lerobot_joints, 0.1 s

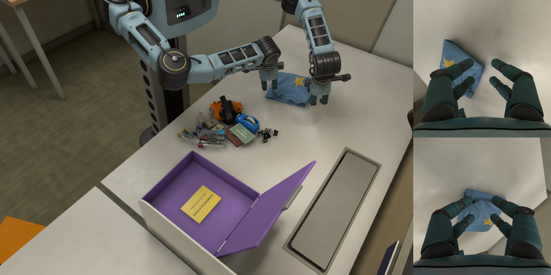R joints 70 5 -86 82 -93 66 115, 388 158 838, -18 45 -88, -71 56 43, 30, tips 19 -23 131, 19 23 131, -19 23 131, -19 -23 131. L joints 83 17 -98 54 -103 101 -4, 556 221 843, -17 42 -89, 71 -58 -40, 29, tips 19 23 131, 19 -22 131, -19 -22 131, -19 22 131. Torso joints 653. Base. Camera 913 -600 1563, -49 41 -77, 65 76 0
{"right_j1.pos": 69.6, "right_j2.pos": 4.8, "right_j3.pos": -86.2, "right_j4.pos": 82.2, "right_j5.pos": -93.1, "right_j6.pos": 65.8, "right_j7.pos": 114.6, "right_grip.pos": 27, "right_thumb_x.pos": 18.7, "right_thumb_y.pos": -23.2, "right_thumb_z.pos": 131.3, "right_index_x.pos": 18.6, "right_index_y.pos": 23.2, "right_index_z.pos": 131.3, "right_middle_x.pos": -18.6, "right_middle_y.pos": 22.8, "right_middle_z.pos": 131.2, "right_ring_x.pos": -18.6, "right_ring_y.pos": -22.5, "right_ring_z.pos": 130.7, "left_j1.pos": 83.0, "left_j2.pos": 16.8, "left_j3.pos": -97.8, "left_j4.pos": 54.2, "left_j5.pos": -103.2, "left_j6.pos": 101.2, "left_j7.pos": -3.7, "left_grip.pos": 26, "left_thumb_x.pos": 18.6, "left_thumb_y.pos": 22.9, "left_thumb_z.pos": 131.0, "left_index_x.pos": 18.6, "left_index_y.pos": -21.9, "left_index_z.pos": 130.9, "left_middle_x.pos": -18.6, "left_middle_y.pos": -21.9, "left_middle_z.pos": 130.9, "left_ring_x.pos": -18.6, "left_ring_y.pos": 21.8, "left_ring_z.pos": 130.9, "t1.pos": 653.1, "forward.pos": 0.0, "left.pos": 0.0, "turn_left.pos": 0.0}

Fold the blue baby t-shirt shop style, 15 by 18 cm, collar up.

{"right_j1.pos": 65.8, "right_j2.pos": 6.4, "right_j3.pos": -84.4, "right_j4.pos": 80.4, "right_j5.pos": -90.4, "right_j6.pos": 63.2, "right_j7.pos": 118.9, "right_grip.pos": 27, "right_thumb_x.pos": 18.7, "right_thumb_y.pos": -22.5, "right_thumb_z.pos": 130.9, "right_index_x.pos": 18.6, "right_index_y.pos": 23.5, "right_index_z.pos": 131.4, "right_middle_x.pos": -18.6, "right_middle_y.pos": 22.6, "right_middle_z.pos": 131.4, "right_ring_x.pos": -18.6, "right_ring_y.pos": -23.4, "right_ring_z.pos": 130.7, "left_j1.pos": 82.3, "left_j2.pos": 13.3, "left_j3.pos": -100.7, "left_j4.pos": 51.6, "left_j5.pos": -104.8, "left_j6.pos": 102.7, "left_j7.pos": -12.0, "left_grip.pos": 27, "left_thumb_x.pos": 18.6, "left_thumb_y.pos": 23.4, "left_thumb_z.pos": 130.6, "left_index_x.pos": 18.6, "left_index_y.pos": -23.1, "left_index_z.pos": 131.2, "left_middle_x.pos": -18.6, "left_middle_y.pos": -23.1, "left_middle_z.pos": 131.2, "left_ring_x.pos": -18.6, "left_ring_y.pos": 23.0, "left_ring_z.pos": 131.2, "t1.pos": 653.1, "forward.pos": -0.1, "left.pos": 0.0, "turn_left.pos": 0.0}
